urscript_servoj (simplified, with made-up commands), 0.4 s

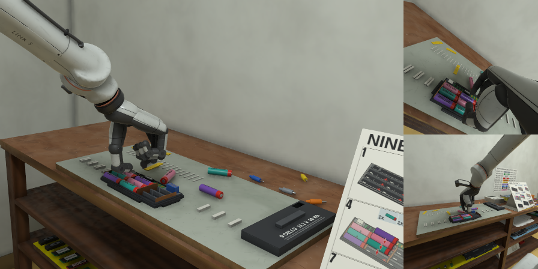R joints -4 -10 134 -28 22 23, 539 26 62, 2 -1 -100, 99 -12 3, 11, tips 24 43 155, 25 90 157, 9 62 105, -14 57 94, -31 55 85. Torso joints 372. Base. Camera -110 -701 437, 74 61 -28, 64 -76 5
servoj([-0.0691, -0.1753, 2.3429, -0.4845, 0.3878, 0.4084])
rq_move(234)
set_thumb([0.024, 0.043, 0.155])
set_index([0.025, 0.090, 0.157])
set_middle([0.009, 0.062, 0.105])
set_ring([-0.014, 0.057, 0.094])
set_little([-0.031, 0.055, 0.085])
set_torso([0.372])
set_base([0.000, 0.000, 0.0000])

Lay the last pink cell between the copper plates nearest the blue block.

servoj([-0.1390, -0.0973, 2.2541, -0.8223, 0.5529, 0.8672])
rq_move(236)
set_thumb([0.024, 0.044, 0.155])
set_index([0.024, 0.090, 0.157])
set_middle([0.008, 0.062, 0.104])
set_little([-0.030, 0.055, 0.084])
